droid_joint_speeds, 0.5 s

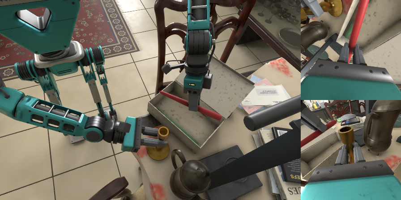R joints 73 -13 -108 45 -122 -11 28, 562 273 110, 40 90 -20, 91 -40 0, 21. L joints -39 119 21 101 96 -44 74, 503 408 150, 40 0 -91, -65 70 -29, 18. Torso joints 145. Camera 724 136 662, -47 24 -85, 36 93 6

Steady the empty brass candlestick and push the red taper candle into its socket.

[0.00, 0.00, 0.00, 0.00, 0.00, 0.00, 0.00, 1.00, 0.28, -0.22, 0.03, 0.19, -0.03, 0.23, 1.13, 1.00, 0.000]
